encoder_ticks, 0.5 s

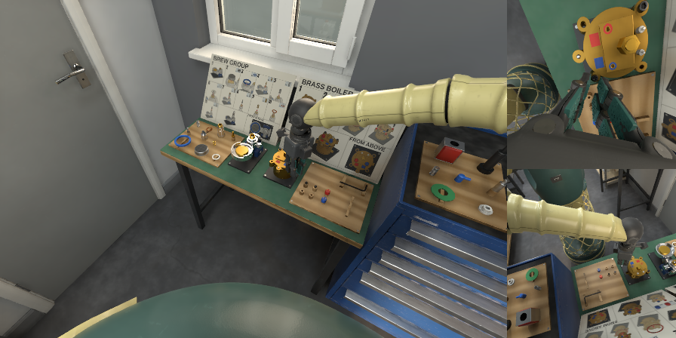R joints 105 5 60 92 105 62 21, 696 177 839, 0 0 -100, 85 -53 0, 15. Torso joints 625. Camera 120 36 1472, 60 31 -74, 46 -89 0
3238,2106,2733,3093,3248,2756,2289,15,625

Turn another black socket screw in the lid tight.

3224,2113,2746,3085,3236,2768,2128,0,625
